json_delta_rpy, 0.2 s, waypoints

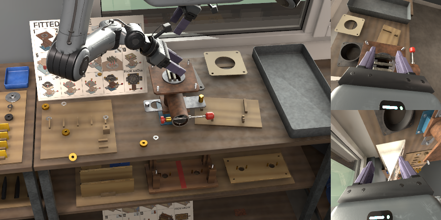R 412 -59 1027, 1 50 -86, -100 1 0, 70. L 168 -23 1025, -2 -77 -64, -100 2 0, 57. Base. Camera -1114 289 2075, 71 -15 -69, -17 -98 4

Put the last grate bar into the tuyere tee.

{"left": {"position": {"x": 0.0, "y": 1.1, "z": -9.1}, "rotation": {"roll": -0.5, "pitch": 0.1, "yaw": 0.5}, "grip": 0.50}, "base": {"forward": -0.2, "left": -0.1, "turn_left": 0.0}}
